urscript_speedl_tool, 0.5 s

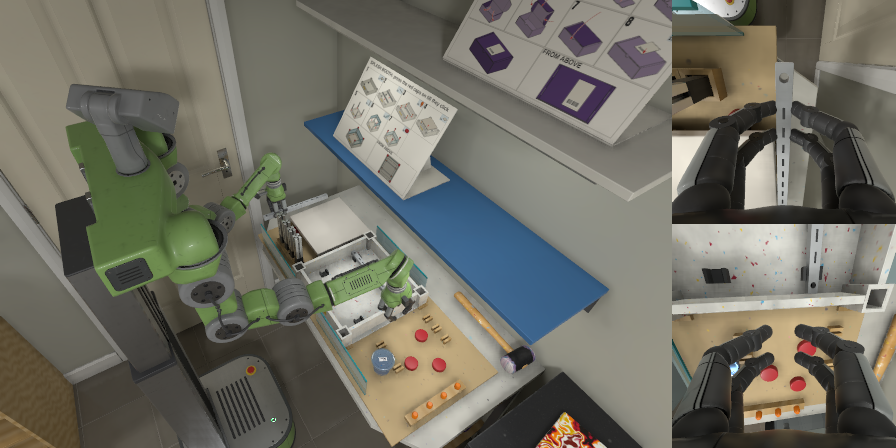R 195 1117 735, 10 99 7, 85 -13 50, 24, tips 18 -20 147, 18 20 147, -18 20 147, -18 -20 147. L -249 1156 1253, 0 100 0, -49 0 87, 10, tips 18 13 145, 18 -14 145, -18 -13 145, -18 13 145. Base. Camera 1240, 0 70 71, 100 0 0

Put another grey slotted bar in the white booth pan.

speedl(in_tool([-0.001, 0.001, 0.001, 0.00, 0.00, 0.00]), a=5) # right
rq_move(206) # right
set_thumb([0.000, 0.000, 0.000]) # right
set_index([0.000, 0.000, 0.000]) # right
set_middle([0.000, 0.000, 0.000]) # right
set_ring([0.000, 0.000, 0.000]) # right
speedl(in_tool([-0.109, -0.176, -0.074, 0.00, -0.03, 0.57]), a=5) # left
rq_move(255) # left
set_thumb([0.000, 0.000, 0.000]) # left
set_index([0.000, 0.000, 0.000]) # left
set_middle([0.000, 0.000, 0.000]) # left
set_ring([0.000, 0.000, 0.000]) # left
set_base([0.000, 0.000, 0.000])
